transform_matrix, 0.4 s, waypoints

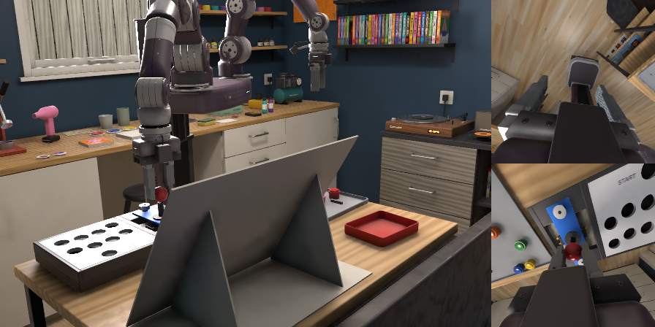R 192 -647 932, 0 -1 -100, -59 -81 1, 33. L 379 190 1087, 0 0 -100, 0 -100 0, 94. Base. Camera 737 -1547 1263, -34 91 -25, 94 34 -3
right matrix: 0.807 -0.590 -0.001 0.192 -0.590 -0.807 -0.011 -0.647 0.005 0.009 -1.000 0.932; gripper: 0.033
left matrix: 1.000 0.000 -0.001 0.379 0.000 -1.000 0.001 0.190 -0.001 -0.001 -1.000 1.087; gripper: 0.094
base: 0.000 0.000 0.000

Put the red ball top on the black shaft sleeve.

right matrix: -0.031 -1.000 0.003 0.193 -0.999 0.031 -0.010 -0.647 0.010 -0.003 -1.000 0.930; gripper: 0.000
left matrix: 1.000 0.000 0.000 0.380 0.000 -1.000 0.001 0.190 0.000 -0.001 -1.000 1.087
